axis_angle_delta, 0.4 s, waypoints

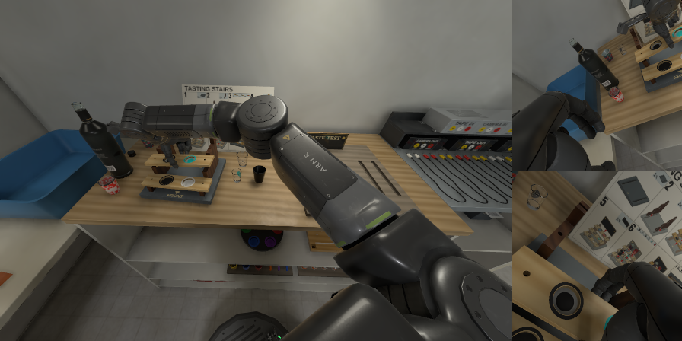R 640 -37 115, -4 -6 -100, 83 -56 0, 53, tips 15 12 125, 24 80 125, 6 80 125, -10 43 56, -22 42 51. L 403 301 307, 8 -3 -100, -96 26 -9, 36, tips 16 -21 124, 23 -72 125, 6 -72 126, -10 -40 66, -22 -39 60. Base. Head -29 40. Camera 89 -38 505, 64 -37 -67, -48 -88 2

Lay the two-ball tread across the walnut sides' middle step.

right position: 0.4 -0.4 -0.6; rotation: -0.80 0.59 0.04 0.1; gripper: 3.8; thumb: 0.1 1.9 -0.2; index: -0.1 -0.9 -0.1; middle: 0.0 -0.9 -0.2; ring: 0.0 -0.1 0.0; little: 0.1 0.0 0.1
left position: 0.0 0.0 0.0; gripper: 3.6; thumb: 0.0 0.0 0.0; middle: 0.0 0.0 0.0; ring: 0.0 0.0 -0.1; little: 0.0 0.0 0.0
base: 0.0 0.0 0.0
